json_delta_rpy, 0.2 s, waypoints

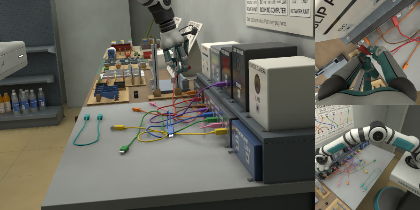R 677 442 135, 29 1 -96, -96 -2 -30, 30, tips 0 28 100, 13 -5 149, 12 17 147, -12 17 146, -11 -3 147. Base. Camera 515 -1166 379, 3 97 -23, 100 -5 -7

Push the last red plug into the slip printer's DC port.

{"arm": {"position": {"x": 25.3, "y": 1.0, "z": -5.5}, "rotation": {"roll": -0.4, "pitch": -2.9, "yaw": -8.1}, "thumb": {"thumb_x": 0.0, "thumb_y": -0.1, "thumb_z": 0.2}, "index": {"index_x": -11.7, "index_y": 2.8, "index_z": -5.3}, "middle": {"middle_x": -0.1, "middle_y": 0.0, "middle_z": -0.3}, "ring": {"ring_x": 0.2, "ring_y": 0.1, "ring_z": 0.8}, "little": {"little_x": 11.3, "little_y": 0.1, "little_z": -6.0}}, "base": {"forward": -0.1, "left": -0.2, "turn_left": 0.0}}
